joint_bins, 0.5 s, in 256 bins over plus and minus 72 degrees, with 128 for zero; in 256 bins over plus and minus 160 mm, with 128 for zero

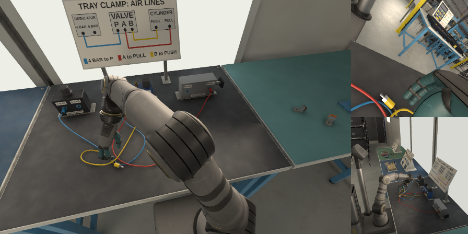R joints -58 25 -32 89 45 91 -128, 328 285 64, 0 0 -100, -83 56 0, 30, tips 13 19 104, 17 61 105, 3 61 105. Torso joints 435. Base. Head -12 49. Camera 16 144 555, 64 -14 -75, -21 -98 0

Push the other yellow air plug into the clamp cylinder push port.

126 127 129 129 127 127 127 93 128 128 128 128 128 128 128 128 128 128 128 128 128 128 128
